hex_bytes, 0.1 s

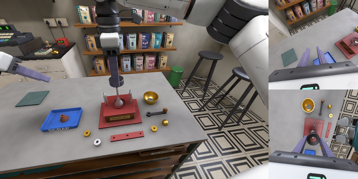R -72 223 345, 0 100 0, 16 0 -99, 58. L -385 235 369, 16 79 60, 97 0 -26, 32. Base. Camera 434, 0 63 78, 100 0 0

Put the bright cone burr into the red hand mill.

7E87FA871800800800A10800800800800800800C01800800800
